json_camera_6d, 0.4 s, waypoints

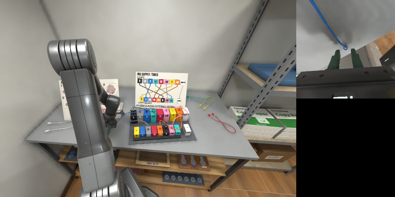R -275 225 741, -32 91 27, 72 42 -55, 28. Base. Head -38 39. Camera 681, 0 -78 -62
{"arm": {"position": [-0.275, 0.225, 0.741], "rotation": [0.613, -0.017, 0.790, 0.721, 0.420, -0.551], "gripper": 0.028}, "base": [0.000, 0.000, 0.000], "head": [-0.656, 0.672]}

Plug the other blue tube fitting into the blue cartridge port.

{"arm": {"position": [-0.283, 0.247, 0.748], "rotation": [0.619, -0.012, 0.785, 0.718, 0.413, -0.559], "gripper": 0.028}, "base": [0.000, 0.000, -0.001], "head": [-0.656, 0.672]}
